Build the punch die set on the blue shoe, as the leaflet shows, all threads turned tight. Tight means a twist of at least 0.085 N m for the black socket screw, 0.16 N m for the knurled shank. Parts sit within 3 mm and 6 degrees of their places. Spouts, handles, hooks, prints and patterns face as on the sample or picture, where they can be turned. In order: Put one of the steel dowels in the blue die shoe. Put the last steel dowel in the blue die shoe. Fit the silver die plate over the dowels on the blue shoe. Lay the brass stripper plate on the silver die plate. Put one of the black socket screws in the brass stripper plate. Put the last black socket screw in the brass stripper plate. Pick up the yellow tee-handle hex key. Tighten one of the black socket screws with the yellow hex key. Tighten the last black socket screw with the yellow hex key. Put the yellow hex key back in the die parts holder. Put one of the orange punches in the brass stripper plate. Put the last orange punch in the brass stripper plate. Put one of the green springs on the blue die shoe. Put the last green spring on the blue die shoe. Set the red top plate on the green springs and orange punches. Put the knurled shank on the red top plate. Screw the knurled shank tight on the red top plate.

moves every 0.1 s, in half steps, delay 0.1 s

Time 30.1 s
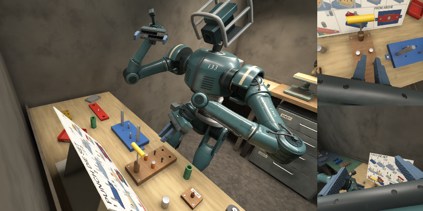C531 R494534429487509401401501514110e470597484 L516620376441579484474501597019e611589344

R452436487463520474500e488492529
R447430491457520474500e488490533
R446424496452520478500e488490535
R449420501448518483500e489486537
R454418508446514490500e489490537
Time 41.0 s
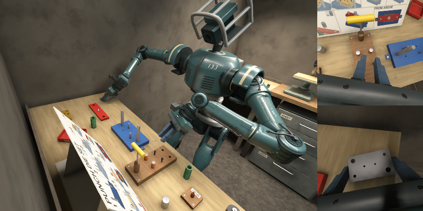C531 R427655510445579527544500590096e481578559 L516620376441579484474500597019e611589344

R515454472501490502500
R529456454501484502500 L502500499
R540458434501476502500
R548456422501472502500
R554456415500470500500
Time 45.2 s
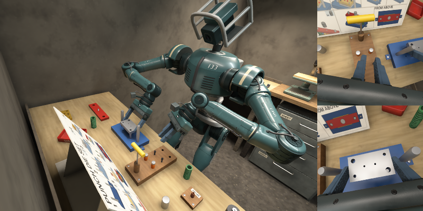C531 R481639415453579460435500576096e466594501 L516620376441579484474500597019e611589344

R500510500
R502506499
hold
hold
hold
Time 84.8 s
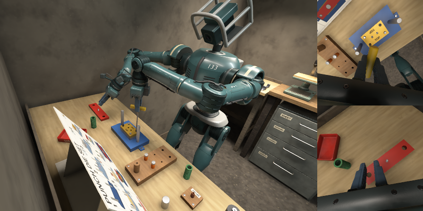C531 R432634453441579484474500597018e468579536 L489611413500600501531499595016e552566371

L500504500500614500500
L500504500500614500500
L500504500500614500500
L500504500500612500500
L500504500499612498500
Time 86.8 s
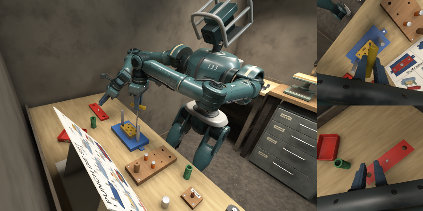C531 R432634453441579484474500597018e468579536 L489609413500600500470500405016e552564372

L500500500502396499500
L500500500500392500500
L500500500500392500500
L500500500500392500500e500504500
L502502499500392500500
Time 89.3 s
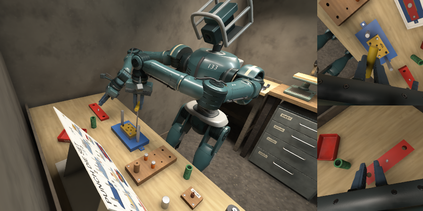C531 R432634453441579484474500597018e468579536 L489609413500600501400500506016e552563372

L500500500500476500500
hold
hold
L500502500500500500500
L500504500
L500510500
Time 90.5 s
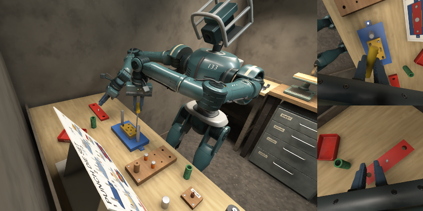C531 R432634453441579484474500597018e468579536 L489611413500600501401500487016e552564372

L500502500500590500500
L500502500500610500500
L500502500498610501500
L502502499498610501500
L502502499500612500500
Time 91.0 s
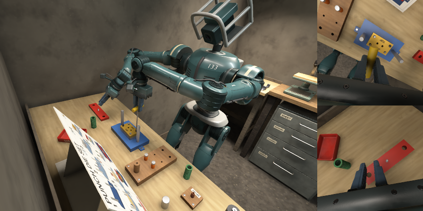C531 R432634453441579484474500597018e468579536 L489611413500600500430500571016e552564371

L502502499500612500500
L500502500500610500500
L500502500500610500500
L500502500500612500500
L500502500500612500500
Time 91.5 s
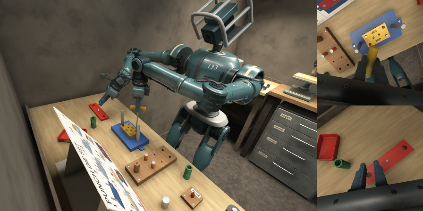C531 R432634453441579484474500597018e468579536 L489611413500600501514499599016e552565371

L500502500500610500500
L500502500500610500500
L499502498500612500500
L499502498500612500500
L500502500500610500500
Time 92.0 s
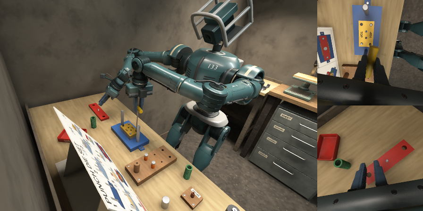C531 R432634453441579484474500597018e468579536 L489611412500600501592500539016e552565371

L500502500498610501500
L500502500500612500500
L499502498500612500500
L500502500500610500500
L500502500498610501500
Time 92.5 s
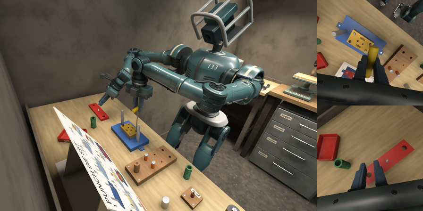C531 R432634453441579484474500597018e468579536 L489611412500600501581501442016e552565371

L498502501498610501500
L498502501499612498500
L498502501499612498500
L500502500498612501500
L500500500500602500500
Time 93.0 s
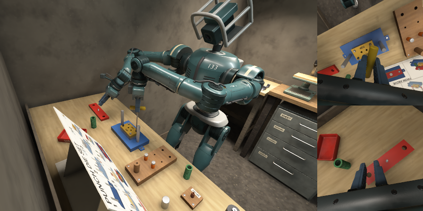C531 R432634453441579484474500597018e468579536 L488611413500600501493501400016e552565372

L500494500500556500500
L500488500500508500500
L500484500500490500500
L500486500500482500500
L500492500500450500500
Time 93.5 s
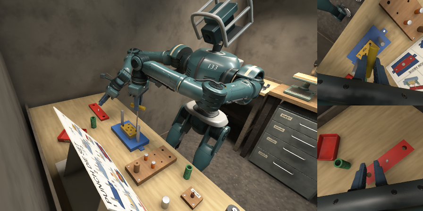C531 R432634453441579484474500597018e468579536 L489609413500600501464501407016e552565372

L500498500500414500500
L500500500500396500500
L502500499500392500500
L502500499502390499500
L499500498502392499500
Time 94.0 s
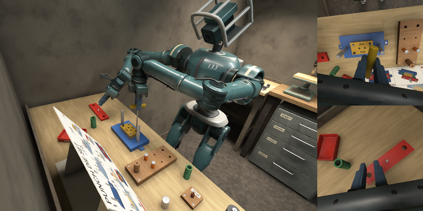C531 R432634453441579484474500597018e468579536 L489609412500600501553501415016e552563372

L499500498500392500500
L500502500500392500500
L503500501500390500500e503508497
L502500499500390500500
L500500500500392500500
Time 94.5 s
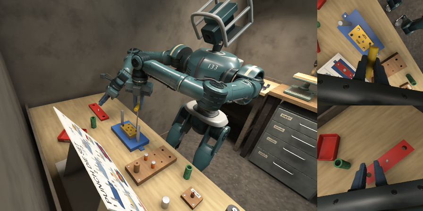C531 R432634453441579484474500597018e468579536 L489609412500600501599500489016e552564371

L501500502500392500500
L501500502500392500500
L501500502500392500500
L500500500500390500500
L500500500500390500500
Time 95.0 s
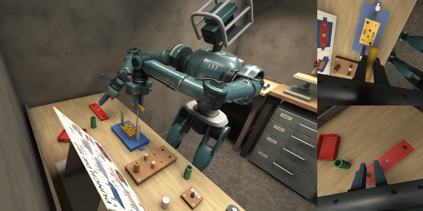C531 R432634453441579484474500597018e468579536 L489609412500600500563500577016e552563371

L500500500501392502500
L501500502501392502500
L500500500502392499500
L498500501502390499500
L498500501500392500500
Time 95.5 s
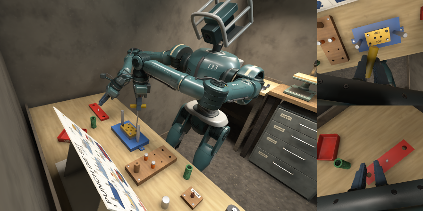C531 R432634453441579484474500597018e468579536 L489609413500600501469499595016e552563371

L501500502500392500500
L500500500500392500500
L500500500502392499500
L498500501502390499500
L498500501500398500500
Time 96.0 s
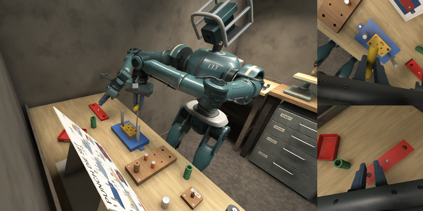C531 R432634453441579484474500597018e468579536 L489609413500600501403500525016e552562372

L500500500500436500500
L500500500500476500500
hold
hold
L500502500
L500506500
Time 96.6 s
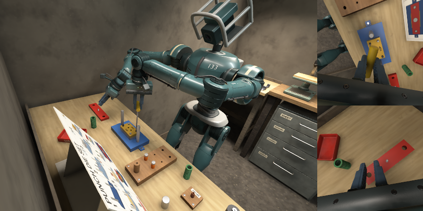C531 R432634453441579484474500597018e468579536 L489609413500600500401500486016e552561372

L500512500
L502514499
L502510499
hold
hold
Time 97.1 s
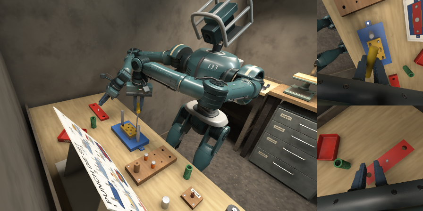C531 R432634453441579484474500597018e468579536 L489611413500600501401500487016e552563371

L500502500499544498500
L500502500499590498500
L500502500500610500500
L502502499500612500500
L502502499498612501500
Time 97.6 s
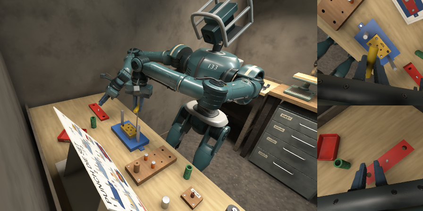C531 R432634453441579484474500597018e468579536 L489611413500600501412500547016e552563371

L502502499498610501500
L500502500497610499500
L499502498499612498500
L499502498499612498500
L501502497500610500500
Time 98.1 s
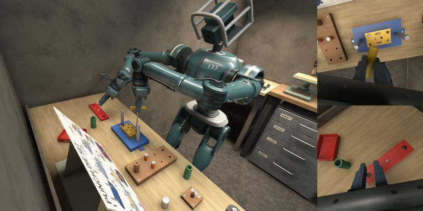C531 R432634453441579484474500597018e468579536 L489612413500600500494500600016e552564371

L502502499498610501500
L500502500498612501500
L499502498498612501500
L499502498500610500500
L499502498500610500500
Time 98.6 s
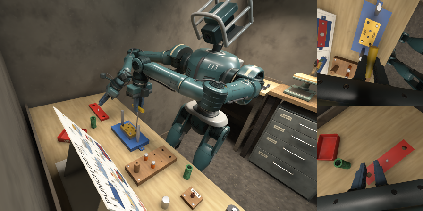C531 R432634453441579484474500597018e468579536 L489612413499600500576500565016e552564371

L499502498498610501500
L499502498498612501500
L497502499500612500500
L497502499499610498500
L498502501498610501500
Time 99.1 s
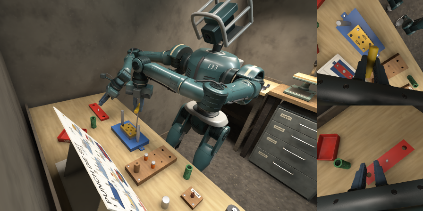C531 R432634453440579484474500597018e468579536 L489612412500600501595501469016e552565371

L500502500498612501500
L500502500498612501500
L498502501500610500500
L498502501500610500500
L498502501498612501500
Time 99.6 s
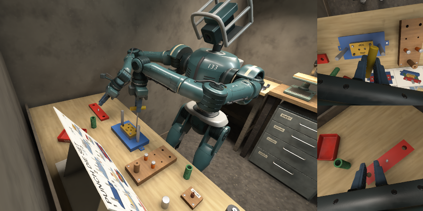C531 R432634453441579484474500597018e468579536 L489612412500600501524501403016e552565371

L501500502498602501500
L500496500500556500500
L500488500500510500500
L500484500500490500500
L500486500500482500500
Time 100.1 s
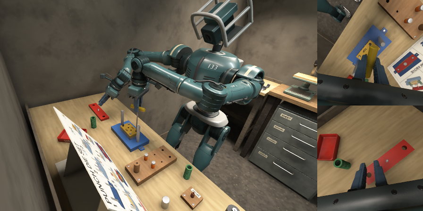C531 R432634453441579484474500597018e468579536 L489611412500600501460501408016e552565371

L500492500500450500500
L500498500500414500500
L500500500500394500500
L500500500502392499500
L500500500502392499500
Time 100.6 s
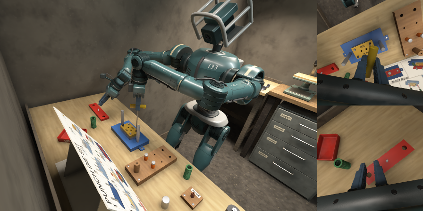C531 R432634453441579484474500597018e468579536 L489609412500600501516501401016e552563371

L502500499500392500500
L502500499500390500500
L500500500500392500500
L500500500501392502500
L500500500501392502500
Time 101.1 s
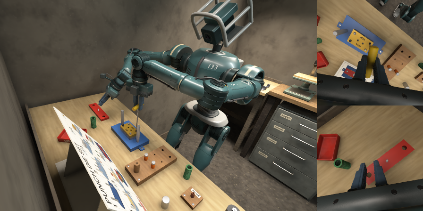C531 R432634453441579484474500597018e468579536 L489609412500600500591500460016e552563371

L500500500502390499500
L500500500502390499500
L501500502500392500500
L501500502500392500500
L501500502500392500500
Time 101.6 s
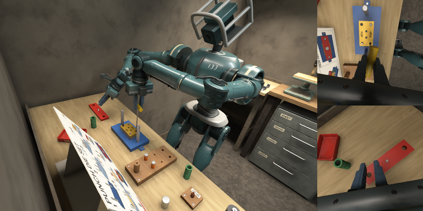C531 R432634453441579484474500597018e468579536 L489609412500600500583500555016e552562371

L500500500500392500500
L500500500500392500500e500504500
L500500500501390502500
L500502500503390501500
L500500500502392499500
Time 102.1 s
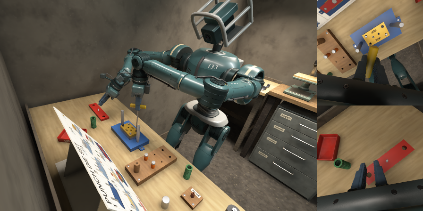C531 R432634453441579484474500597018e468579536 L489609413500600500498500600016e552562371

L500500500502392499500
L499500503500392500500
L500500500500390500500
L500500500500392500500
L500500500502392499500
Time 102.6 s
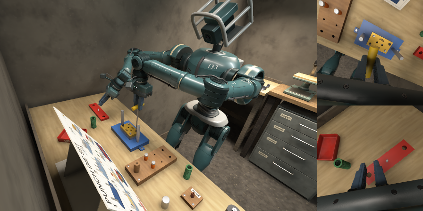C531 R432634453441579484474500597018e468579536 L489609413500600500415500552016e552561372

L498500501502398499500
L498500501500436500500
L500500500500476500500
hold
hold
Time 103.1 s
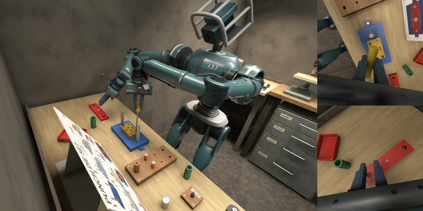C531 R432634453441579484474500597018e468579536 L489609413500600501401500487016e552560372

L500502500
L500506500
L500510500
L500512500
L500510500
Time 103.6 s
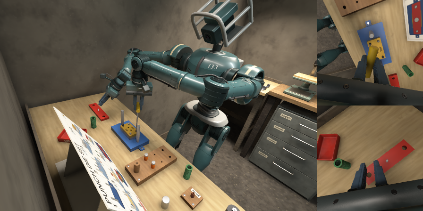C531 R432634453441579484474500597018e468579536 L489611413500600501401500486016e552561371

hold
hold
L500502500500544500500
L500502500500590500500
L502502499498610501500
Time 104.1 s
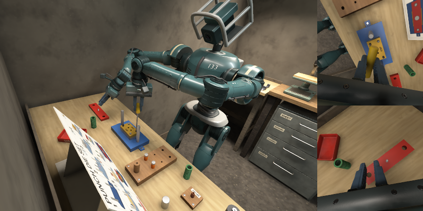C531 R432634453441579484474500597018e468579536 L489612413500600501400500498016e552561371

L502502499498612501500
L502502499500610500500
L500502500499610498500
L500502500497610499500
L502502499498612501500
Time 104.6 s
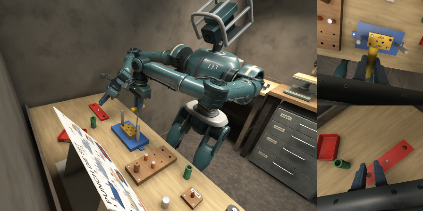C531 R432634453441579484474500597018e468579536 L489612413500600501446499584016e552562371

L501502497500610500500
L499502498500610500500
L499502498497610499500
L500502500498612501500
L499502498500612500500
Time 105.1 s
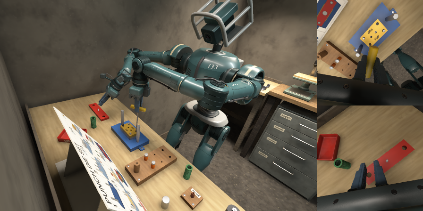C531 R432634453441579484474500597018e468579536 L489612413500600500543500590016e552563371

L499502498500610500500
L499502498500610500500
L500502500498612501500
L500502500498612501500
L499502498500612500500
